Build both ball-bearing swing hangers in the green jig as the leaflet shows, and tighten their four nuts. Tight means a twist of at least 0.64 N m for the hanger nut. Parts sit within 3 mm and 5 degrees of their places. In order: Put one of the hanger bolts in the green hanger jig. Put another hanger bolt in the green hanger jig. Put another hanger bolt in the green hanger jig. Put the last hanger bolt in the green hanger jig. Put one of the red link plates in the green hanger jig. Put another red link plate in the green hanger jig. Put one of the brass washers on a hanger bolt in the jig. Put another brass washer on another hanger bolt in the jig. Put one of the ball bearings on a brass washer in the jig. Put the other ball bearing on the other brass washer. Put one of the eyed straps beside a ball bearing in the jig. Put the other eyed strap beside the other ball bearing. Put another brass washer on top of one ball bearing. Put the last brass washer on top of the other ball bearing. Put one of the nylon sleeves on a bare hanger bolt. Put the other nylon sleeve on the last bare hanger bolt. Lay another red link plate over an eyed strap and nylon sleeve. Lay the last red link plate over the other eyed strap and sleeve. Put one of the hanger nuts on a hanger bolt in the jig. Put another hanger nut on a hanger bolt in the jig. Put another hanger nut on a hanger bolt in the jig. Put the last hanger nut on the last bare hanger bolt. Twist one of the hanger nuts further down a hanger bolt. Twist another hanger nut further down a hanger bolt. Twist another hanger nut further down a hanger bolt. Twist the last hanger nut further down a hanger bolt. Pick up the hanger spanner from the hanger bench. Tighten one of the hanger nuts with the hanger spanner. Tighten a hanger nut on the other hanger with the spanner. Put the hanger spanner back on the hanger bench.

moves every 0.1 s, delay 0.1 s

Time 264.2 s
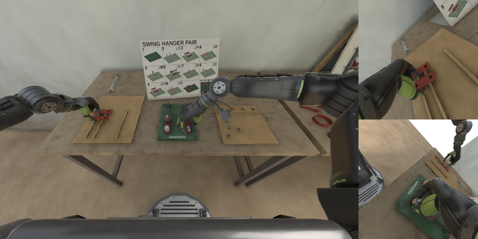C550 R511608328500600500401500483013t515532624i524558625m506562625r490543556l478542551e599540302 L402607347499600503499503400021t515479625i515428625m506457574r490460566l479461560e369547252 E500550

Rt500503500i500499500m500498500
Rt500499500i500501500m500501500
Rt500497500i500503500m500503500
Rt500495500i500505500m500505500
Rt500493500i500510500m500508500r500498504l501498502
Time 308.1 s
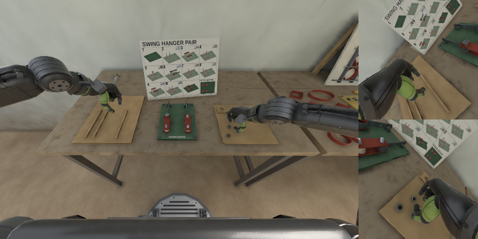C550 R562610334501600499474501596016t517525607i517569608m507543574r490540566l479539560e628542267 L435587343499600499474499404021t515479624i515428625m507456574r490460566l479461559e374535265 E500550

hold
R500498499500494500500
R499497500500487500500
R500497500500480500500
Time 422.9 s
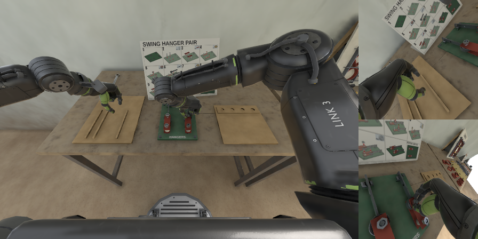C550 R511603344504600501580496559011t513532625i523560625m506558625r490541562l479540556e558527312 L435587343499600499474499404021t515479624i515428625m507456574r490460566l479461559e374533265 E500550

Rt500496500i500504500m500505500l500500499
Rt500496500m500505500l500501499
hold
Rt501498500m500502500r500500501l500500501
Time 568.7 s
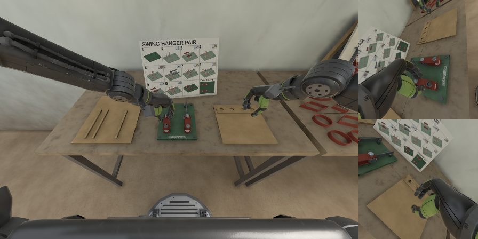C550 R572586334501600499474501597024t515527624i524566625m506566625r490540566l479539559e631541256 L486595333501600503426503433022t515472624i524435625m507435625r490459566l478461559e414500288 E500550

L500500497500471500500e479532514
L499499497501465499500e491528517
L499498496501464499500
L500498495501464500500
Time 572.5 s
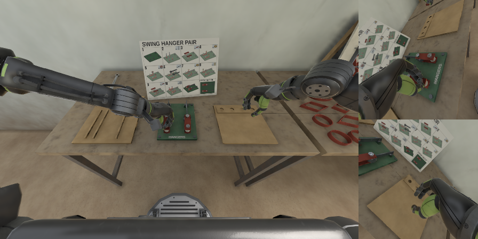C550 R572586334501600499474501597024t515527624i524566625m506566625r490540566l479539559e632541256 L486602328502600502422502438010t516465624i524440625m506439626r490458557l478459552e406511292 E500550

L499500500501516499500e509489499
L499500500501514499500t498494498i499501500m500505498r500499499
L498500499500514500500t498496499m500504498r500499500
L497500499500515500500t497497499i500500499r500500501l501501501
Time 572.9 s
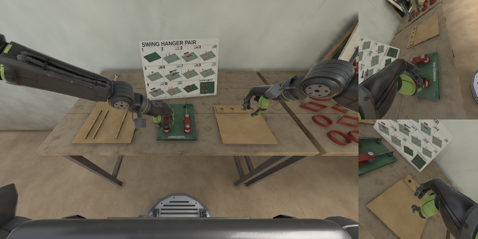C550 R572586334501600499474501597024t515527624i524566625m506566625r490540566l479539559e631541256 L486603329503600502409503459010t516465624i523441625m506439626r490457556l478458551e403515293 E500550

L497500499500516500500r500501502l501501502e477542504
L497500499500522500500t497496499m500505498
L497500500500529500500t498494498i500502500m500506498
L497500500500534500500t499492497m500507497r500499499l500499499
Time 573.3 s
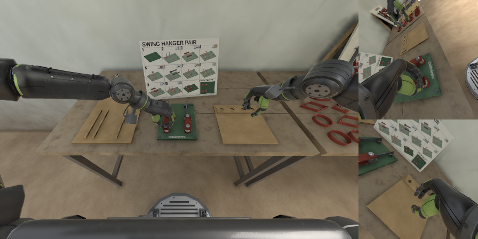C550 R572586334501600499474501597024t515527624i524566625m506566625r490540566l479539559e631541256 L486602329503600500401503487010t515465624i524440624m506438625r490458558l479459553e396533295 E500550

L498500500500540500500r500499498e515526518
L498499501500545500500i499503499
L499499501500547500500t498493498l500500499
L499499501500548500500e538509523
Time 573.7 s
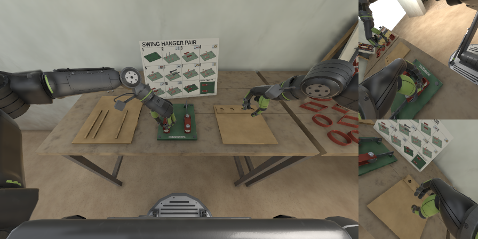C550 R572586334501600499474501597024t515527624i524566625m506566625r490540566l479539559e631541256 L486603329503600498416504554009t515465624i523441625m506439625r490457556l478458551e405543304 E500550

L499499501500548500500
L499499501500547501500
L500499500500547501500e546500516
L500499500501547501500
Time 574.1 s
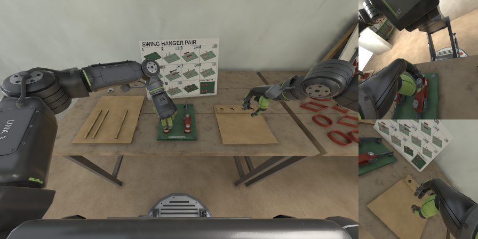C550 R572586334501600499474501597024t515527624i524566625m506566625r490540566l479539559e631541256 L486603329502600496464505593010t515465624i523441625m506439625r490457556l478458551e424545312 E500550

L500499500501547501500
L500499500500542500500e534498506
L499498500500525500500
L498498500500509501500t498494498i500501500
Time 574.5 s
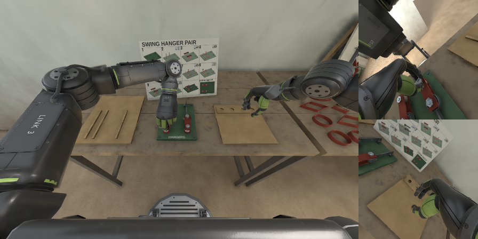C550 R572586334501600499474501597024t515527624i524566625m506566625r490540566l479539559e631541256 L486603330499600496527505596010t515465624i523441624m506439625r490457556l478458551e436544314 E500550

Lt498495498i500499500m500505498
L499499499l501500501
Lt499496499m500504499
Lt500499500i500501500m500501500l500500501
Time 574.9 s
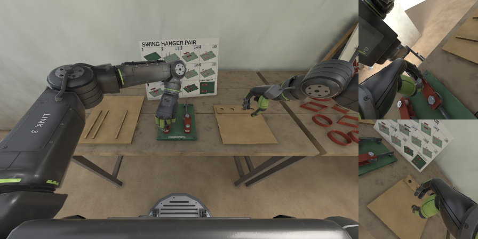C550 R572586334501600499474501597024t515527624i524566625m506566625r490540566l479539559e631541256 L486602330498600496530505595011t515466624i523440625m506439625r490457556l478458552e437544314 E500550

Lt500501500i500499500m500499500l500500499
Lt500503500i500497500m500497500
Lt500504500i500495500m500496500
Li500497500
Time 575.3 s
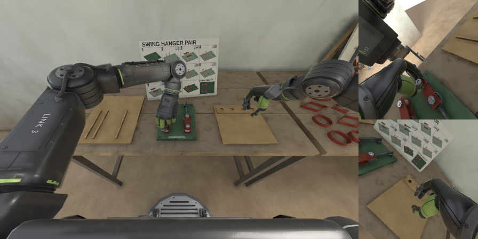C550 R572586334501600499474501597024t515527624i524566625m506566625r490540566l479539559e631541256 L486602330498600496530505595018t515469624i523437625m506435626r490457556l478458551e437544315 E500550

hold
Lt500502500i500499501r500501504l500500503
L499499499500495500500t500502500l500501503
L499497498501478499500r500503504l501502506
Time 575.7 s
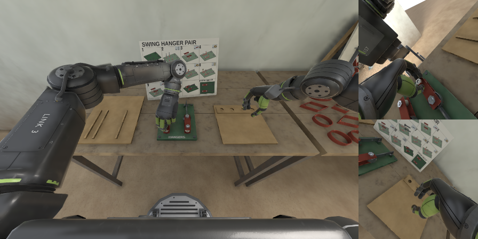C550 R572586334501600499474501597024t515527624i524566625m506566625r490540566l479539559e631541256 L486602330498600496523505597021t515471624i523435625m506434626r490458560l478459553e436544314 E500550

L499496497501460499500i500499500r500501505l501501503e470498495
L498497497500453499500r500501505e464498493
L498498498500451500500r500500504l500500502
L498498498500452499500e456498485
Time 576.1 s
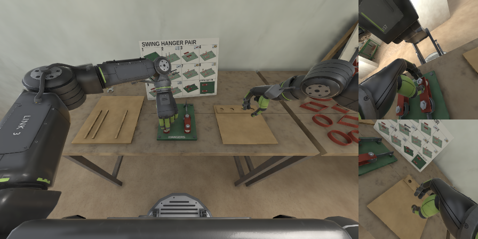C550 R572586334501600499474501597024t515527624i524566625m506566625r490540566l479539559e631541256 L486602329500600496464503593022t515472624i523435625m506434626r490460564l478460556e421544311 E500550

L499499497500451499500r500500502
L499499497500451499500r500500501l500500502
L499499498500452499500e460491476
L500499498500451499500
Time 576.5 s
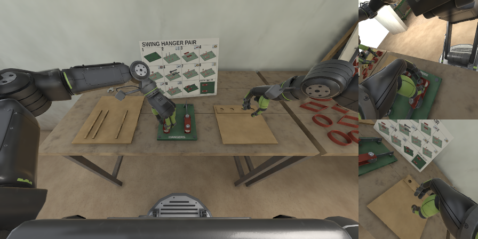C550 R572586334501600499474501597024t515527624i524566625m506566625r490540566l479539559e632541256 L486602329503600498407503537022t515472624i523434625m506434626r490460566l478460559e403541302 E500550

L500498498501453500500l501501501e475475477
L500498497501459499500
L501499498501465499500
L501500498500469500500e507460491
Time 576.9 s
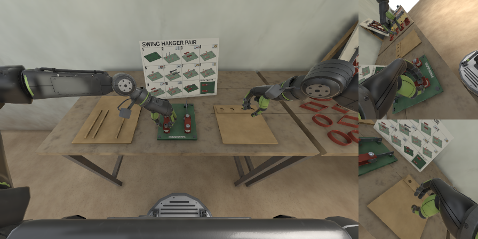C550 R572586334501600499474501597024t515527624i524566625m506566625r490540566l479539559e632541256 L486602329503600501402503479022t515472624i523434625m506434626r490460566l479461560e396530295 E500550

L501499498500475500500
L501498499500481499500e523456494
L500499498500484499500e524462495
L499499498500485500500e514479497
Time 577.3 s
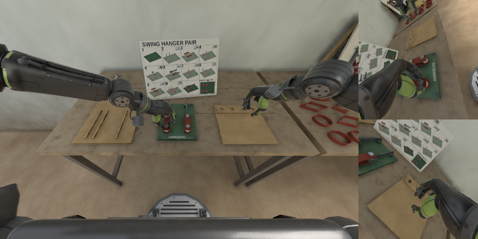C550 R572586334501600499474501597024t515527624i524566625m506566625r490540566l479539559e631541256 L486602329503600502412503452022t515472624i523434625m506434626r490460566l479461560e405512292 E500550

L499499498500484500500
L499500499500482500500e486521503
L499500500500473500500e482539509
L499499500500463500500
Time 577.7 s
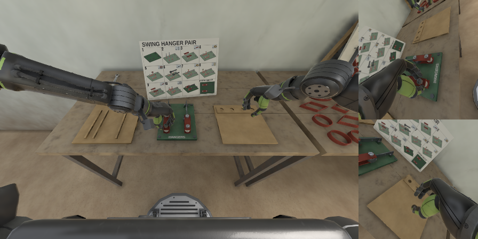C550 R572586334501600499474501597024t515527624i524566625m506566625r490540566l479539559e632541256 L487602328502600502434503425022t515472624i523434625m506434626r490460566l479461560e401519294 E500550

L501497501501456500500
L502498500501453500500
L502499499501452500500
L501499500500452500500e550496522
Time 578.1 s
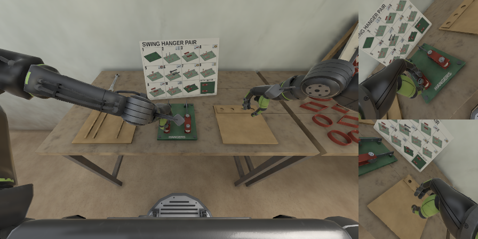C550 R572586334501600499474501597024t515527624i524566625m506566625r490540566l479539559e631541256 L487601329500600504489504401022t515472624i523434625m506434626r490460566l479461560e412523303 E500550

L501499500500452500500
L500500500500452501500
L499500499499452501500e545504512
L499500499499452501500e543499507
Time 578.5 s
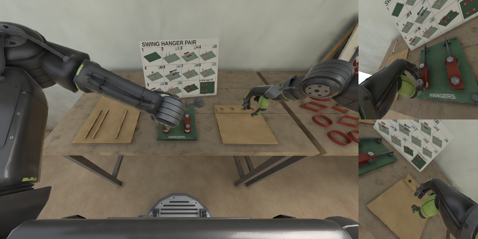C550 R572586334501600499474501597024t515527624i524566625m506566625r490540566l479539559e631541256 L487601329498600504558504418022t515472624i523434625m506434626r490460566l479461560e432524309 E500550

L500499499499467501500
L500499499500485500500
L499499499500497500500
hold
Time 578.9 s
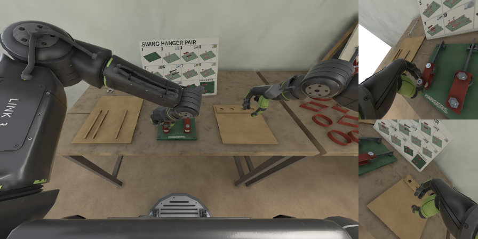C550 R572586334501600499474501597024t515527624i524566625m506566625r490540566l479539559e631540256 L487601329496600503580504440022t515472624i523434625m506434626r490460566l479461560e439524310 E500550

hold
L499500499500504500500
L499500499500509500500
L499499498500515500500
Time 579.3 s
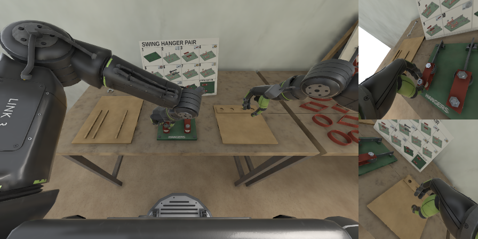C550 R572586334501600499474501597024t515527624i524566625m506566625r490540566l479539559e631541256 L487602329496600503575505434022t515472624i523434625m506434626r490460566l479461560e438524310 E500550

L499499498500520500500
L499500498500524500500
L499500498500526499500e481494494
L499499498500524499500
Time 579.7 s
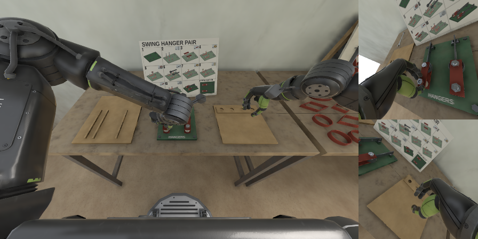C550 R572586334501600499474501597024t515527624i524566625m506566625r490540566l479539559e631541256 L487602329498600503544504410022t515472624i523434625m506434626r490460566l479461560e431522308 E500550

L498499499500521500500
L499500499500517500500
L499501499500511500500t500498500i500502500m501503499
L499500499500506500500t500495500i500505500m501506499
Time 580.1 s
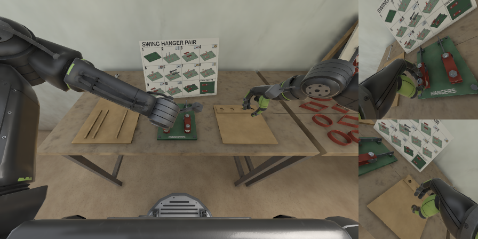C550 R572586334501600499474501597024t515527624i524566625m506566625r490540566l479539559e631541256 L487602329498600504525504403022t515472624i523435625m506434626r490460566l479461560e425521307 E500550

hold
L499499499t500496500i500505500m500504500
Lt501498499i500501499m499500499
Lt501495498i500502499m499502499r500500497l500500498
Ll501500497
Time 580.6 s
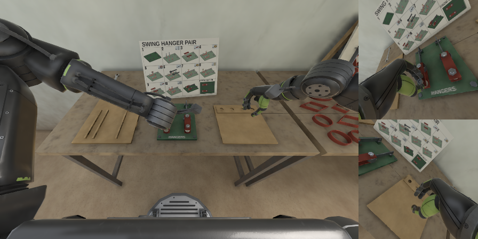C550 R572586334501600499474501597024t515527624i524566625m506566625r490540566l479539559e631541256 L487602329498600503523504403013t515467624i524439625m506438625r490460566l479461559e424521306 E500550

L499499499500513500500t500494498i500503499m500503499r500500497
L499499499500531500500t500495499i499504499r500500497l501500497e469500489
L498499498500542499500r500500497e458500482
L497499498500544499500t500495499l500500498
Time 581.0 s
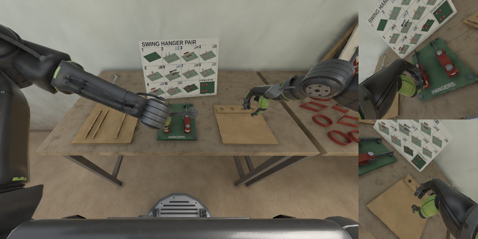C550 R572586334501600499474501597024t515527624i524566625m506566625r490540566l479539559e631541256 L487603329499600503493503400012t515466623i524439625m506439624r490460562l479461556e412522302 E500550

L498499498500544500500t500494498i499504499m500503499r500500497l500500498e463503479
L498500498500544500500t500493498i499505499l500499498e473496480
L499499499500537499500r500499497l500499498
L499499499500525499500m500504499l500499498
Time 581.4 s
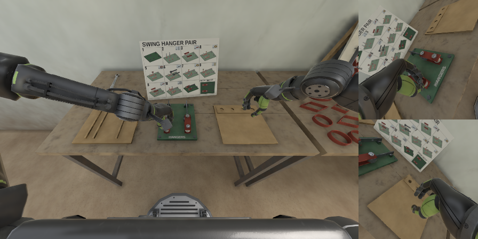C550 R572586334501600499474501597024t515527624i524566625m506566625r490540566l479539559e631541256 L487603328501600503430503429011t515466623i523439625m506439624r490460559l479460553e401520294 E500550

L499499499500518499500e504485494
L499500498499516500500t499496499i500504499m500502500r499499499l500499499
L498500499500516500500
L498499500500516500500r499498499e501498500
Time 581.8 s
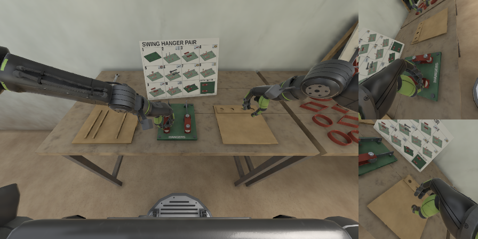C550 R572586334501600499474501597024t515527624i524566625m506566625r490540566l479539559e631541256 L487602328502600502415503447011t515466624i524440625m506440625r490459557l478459552e404513292 E500550

L498499500500518500500i499503499
L498500500500520500500r500499500e477541505
L498499499500520500500e479546505
L498499499500521500500e486541505
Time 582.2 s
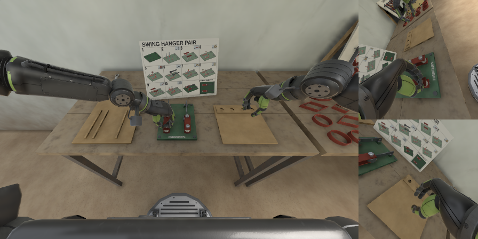C550 R572586334501600499474501597024t515527624i524566625m506566625r490540566l479539559e631541256 L486602329503600501404503472011t514466624i524439625m506440625r490458557l478459552e397527294 E500550

L498499500500528500500e495541509
L498499500500538500500
L498499500500543500500t500495499i499504499
L499499500500545499500t500494498i499505498m500503498e526518521
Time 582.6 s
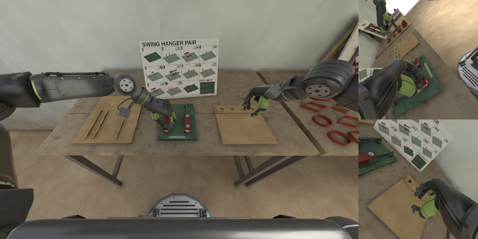C550 R572586334501600499474501597024t515527624i524566625m506566625r490540566l479539559e631541256 L486602329503600499402503518011t514466624i524439625m506440625r490458557l478459552e399543300 E500550

L499499500500545499500t500493498i499506498r500499499
L499499500501545500500l500499499
L499499500501544501500t500494498i499505498e540503520
L499499501500544501500t500493498
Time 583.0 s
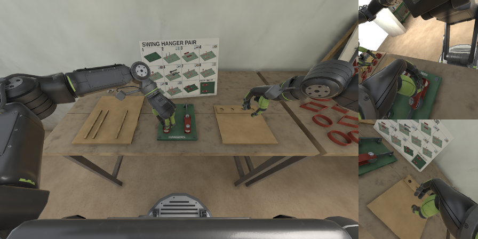C550 R572586334501600499474501597024t515527624i524566625m506566625r490540566l479539559e631541256 L486602329503600497441504581011t514466624i523440625m506440624r490457556l478458551e414547308 E500550

L499499501500545500500e543497515
L500499500500545500500e543493512
L500499500501544501500
L500499500501542501500e535495506
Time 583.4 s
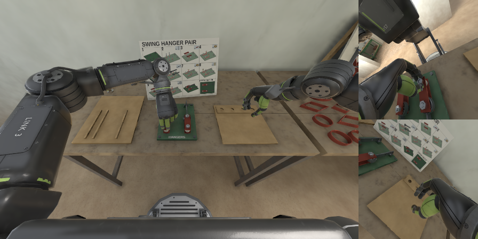C550 R572586334501600499474501597024t515527624i524566625m506566625r490540566l479539559e631541256 L486602329501600495496505600011t514466624i523440625m506440624r490457556l478458551e431545314 E500550

L499499500500529501500
L499499499500512501500t500496499i500504499m501501500
L498499499l501500501
Lr500500501
